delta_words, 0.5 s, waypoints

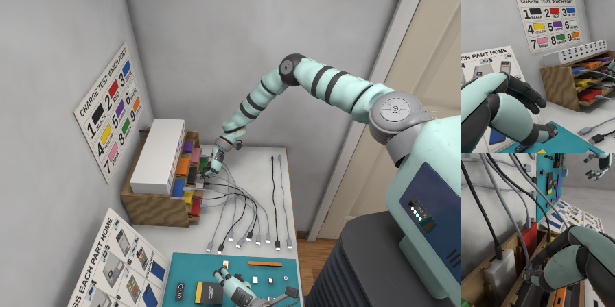R -97 781 669, -71 71 -2, 3 0 -100, 0, tips 13 31 104, 14 48 106, 6 38 53. L 2 732 297, -17 69 70, 84 47 -26, 26, tips 13 -20 104, 18 -58 105, 4 -58 105. Base. Camera 875, 0 71 70, 100 0 0

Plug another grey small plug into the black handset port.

R left 7 away 1 tipaway 1 ccw 3t503531484i506469482m500500500 L left 1 open 1t500500500i500500500m500500500 B500500500
